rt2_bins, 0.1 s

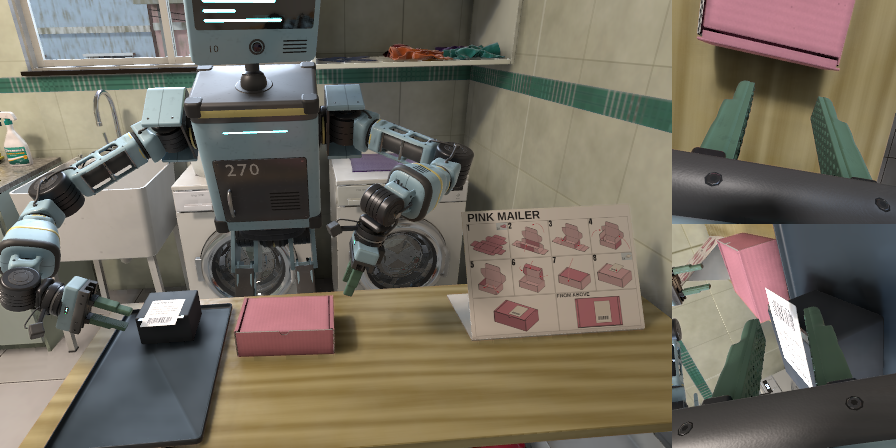R 500 -281 883, 0 91 -41, 1 -41 -91, 31. L 460 216 915, -5 -34 -94, -100 5 3, 44. Base. Camera 1302 138 1440, -91 6 -40, 7 100 -2

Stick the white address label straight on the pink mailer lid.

0 127 134 125 128 129 128 190 128 128 128 128 128 128 153 128 128 128
